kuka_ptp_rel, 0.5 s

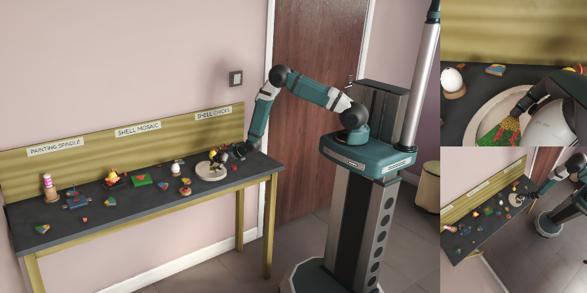R joints 57 61 107 -42 57, 425 -492 54, 67 -11 -73, -16 -99 0, 34, tips 15 13 124, 15 79 125, 6 45 64. Torso joints 719. Base. Camera 1273 926 924, -48 -77 -42, -85 53 0

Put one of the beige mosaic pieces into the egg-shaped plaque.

PTP_REL {A1 0.16, A2 1.14, A3 -1.05, A4 0.92, A5 -0.96}
GRIP(18.8)
